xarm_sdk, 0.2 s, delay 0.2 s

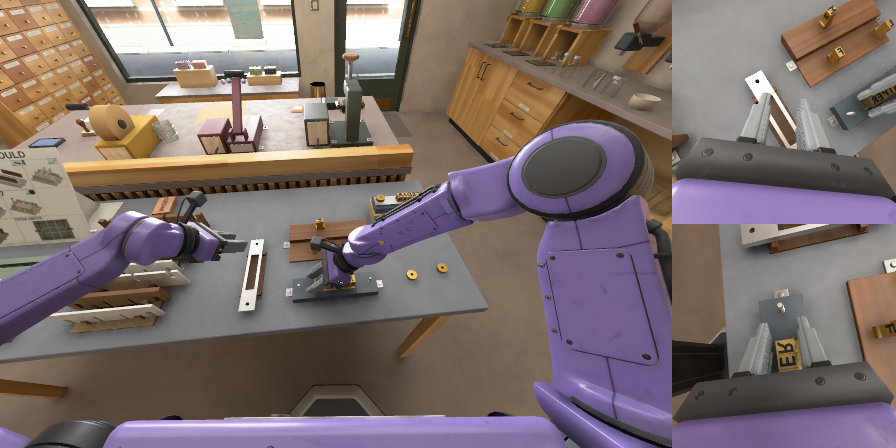R 412 61 892, -6 65 -76, 100 10 0, 33. L 472 253 997, 53 -36 -77, -57 -82 0, 33. Base. Camera 128 0 1458, 66 -1 -75, -1 -100 0
right.set_servo_cartesian([412.3, 61.1, 891.7, 179.8, -41.0, 95.7])
right.set_gripper_position(300)
left.set_servo_cartesian([471.9, 252.8, 996.6, -180.0, -40.0, -34.7])
left.set_gripper_position(301)
base.move(0.0, 0.0, 0.0)

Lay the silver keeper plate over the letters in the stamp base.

right.set_servo_cartesian([421.9, 17.3, 933.4, 179.8, -40.9, 86.2])
left.set_servo_cartesian([470.7, 250.0, 947.2, -179.9, -37.4, -9.6])
left.set_gripper_position(608)
base.move(-0.1, 0.0, 0.0)
